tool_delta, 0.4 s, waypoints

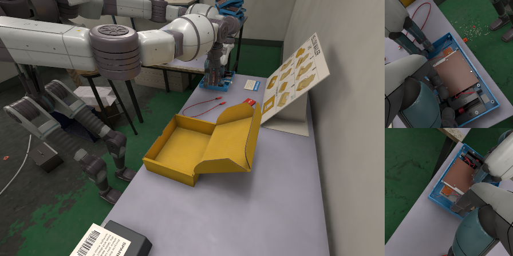R 64 467 800, -18 88 -45, 31 48 82, 119, tips 21 -14 152, 30 130 153, 6 131 154. L 151 506 997, 10 95 29, 35 -31 88, 9, tips 24 -38 133, 26 -81 137, 8 -54 93. Base. Camera 533, -4 70 72, 100 5 0

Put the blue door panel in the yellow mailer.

R499486481501500500488t500501500i501497501m500495501 L500511478499500500491t500501500i501508497m500500500 B500500500
